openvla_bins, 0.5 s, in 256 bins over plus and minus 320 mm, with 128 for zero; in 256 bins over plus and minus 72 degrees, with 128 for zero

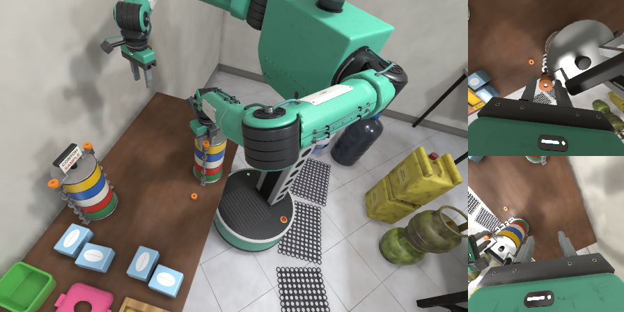R -320 -266 838, -14 62 77, -80 -52 28, 50. L -108 -49 907, -14 61 78, 81 -38 44, 37. Base. Camera 1747, 13 -61 -78

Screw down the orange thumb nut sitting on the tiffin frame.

128 128 128 128 128 128 117 128 128 128 140 72 56 76 128 128 128
